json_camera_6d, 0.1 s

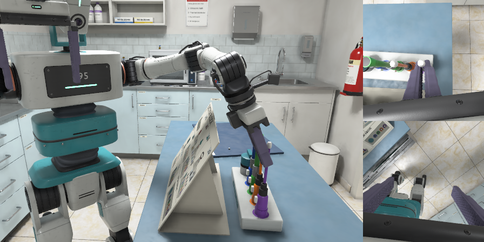R -311 -93 592, -1 95 30, -79 18 -59, 128. L 216 101 668, 42 85 31, 11 29 -95, 6. Base. Camera 495, 1 -95 -30
{"right": {"position": [-0.311, -0.093, 0.592], "rotation": [0.619, 0.238, -0.748, -0.785, 0.179, -0.593], "gripper": 0.128}, "left": {"position": [0.216, 0.101, 0.668], "rotation": [0.901, -0.433, -0.033, 0.107, 0.294, -0.950], "gripper": 0.006}, "base": [0.000, 0.000, 0.000]}

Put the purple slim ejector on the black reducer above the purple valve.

{"right": {"position": [-0.311, -0.093, 0.592], "rotation": [0.619, 0.238, -0.748, -0.785, 0.179, -0.593], "gripper": 0.128}, "left": {"position": [0.216, 0.103, 0.669], "rotation": [0.901, -0.433, -0.033, 0.107, 0.295, -0.950], "gripper": 0.000}, "base": [0.000, 0.000, 0.000]}
